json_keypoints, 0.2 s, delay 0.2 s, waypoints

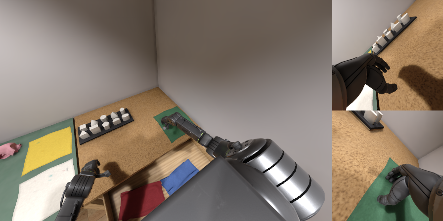R 545 -317 792, 1 0 -100, 100 0 1, 48, tips 13 9 104, 18 70 105, 3 69 105, -11 70 103, -23 72 92. L 460 154 858, 9 0 -100, -100 0 -9, 42, tips 13 -12 104, 17 -67 105, 3 -67 105, -11 -67 102, -23 -69 92. Base. Camera 119 -44 1496, 58 -38 -72, -55 -84 0
{"right": {"points": [544.8, -317.1, 912.0, 511.6, -316.8, 791.8, 579.4, -317.1, 792.2], "thumb": [12.9, 9.2, 104.1], "index": [17.8, 69.6, 105.2], "middle": [3.2, 69.5, 104.8], "ring": [-10.9, 69.9, 102.6], "little": [-23.1, 71.7, 91.9]}, "left": {"points": [449.7, 153.0, 977.7, 429.3, 153.5, 855.5, 491.1, 153.6, 860.9], "thumb": [12.5, -12.2, 104.1], "index": [17.3, -67.1, 105.3], "middle": [3.1, -66.6, 105.4], "ring": [-11.0, -67.2, 101.7], "little": [-22.8, -69.2, 92.2]}, "base": [0.0, 0.0, 0.000]}

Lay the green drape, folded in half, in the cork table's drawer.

{"right": {"points": [545.4, -298.6, 910.1, 519.5, -299.6, 790.1, 571.5, -299.3, 790.1], "thumb": [12.6, 17.1, 104.5], "index": [17.8, 62.4, 105.6], "middle": [3.1, 62.2, 105.3], "ring": [-10.9, 62.1, 102.6], "little": [-23.1, 64.4, 91.9]}, "left": {"points": [450.0, 152.6, 977.4, 429.9, 153.5, 855.1, 491.7, 153.2, 860.7], "thumb": [12.6, -12.8, 104.1], "index": [17.3, -66.4, 105.3], "middle": [3.2, -65.9, 105.4], "ring": [-10.9, -66.5, 101.8], "little": [-22.8, -68.5, 92.1]}, "base": [0.1, 0.0, 0.000]}
